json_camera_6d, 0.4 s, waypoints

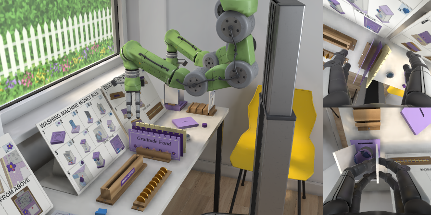R 55 -135 2064, 0 93 37, -40 34 -85, 0, tips 18 -6 145, 18 8 146, -18 7 146, -18 -6 146. L -119 7 1604, 2 93 38, -4 -38 92, 126, tips 18 74 147, 18 -74 147, -18 -74 147, -18 74 147. Base. Camera 812, -1 -93 -38
{"right": {"position": [0.055, -0.135, 2.064], "rotation": [0.917, 0.152, -0.370, -0.400, 0.341, -0.851], "gripper": 0.000, "thumb": [0.018, -0.006, 0.145], "index": [0.018, 0.008, 0.146], "middle": [-0.018, 0.007, 0.146], "ring": [-0.018, -0.006, 0.146]}, "left": {"position": [-0.119, 0.007, 1.604], "rotation": [-0.999, 0.031, -0.034, -0.043, -0.378, 0.925], "gripper": 0.126, "thumb": [0.018, 0.074, 0.147], "index": [0.018, -0.074, 0.147], "middle": [-0.018, -0.074, 0.147], "ring": [-0.018, 0.074, 0.147]}, "base": [0.000, 0.000, 0.000]}

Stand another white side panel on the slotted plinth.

{"right": {"position": [0.054, -0.124, 2.069], "rotation": [0.917, 0.154, -0.369, -0.400, 0.341, -0.851], "gripper": 0.000, "thumb": [0.018, 0.023, 0.123], "index": [0.018, -0.035, 0.111], "middle": [-0.018, -0.037, 0.110], "ring": [-0.018, 0.038, 0.109]}, "left": {"position": [-0.119, 0.006, 1.604], "rotation": [-0.999, 0.032, -0.033, -0.043, -0.382, 0.923], "gripper": 0.126, "thumb": [0.018, 0.074, 0.147], "index": [0.018, -0.074, 0.147], "middle": [-0.018, -0.074, 0.147], "ring": [-0.018, 0.074, 0.147]}, "base": [0.000, 0.000, 0.000]}
